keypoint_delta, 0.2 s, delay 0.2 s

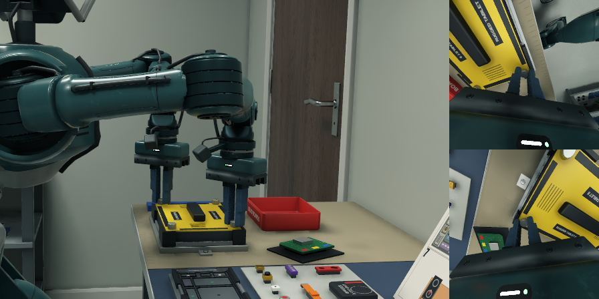R 29 313 1252, 0 100 -1, -79 1 61, 14. L -127 313 1425, 0 100 1, -91 0 40, 15. Base. Camera 371, 0 14 99, 100 -3 0

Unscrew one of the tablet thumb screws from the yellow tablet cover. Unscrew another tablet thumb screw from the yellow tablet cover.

R501500499497501531499500472 L499500500509500471494500529 B500500500
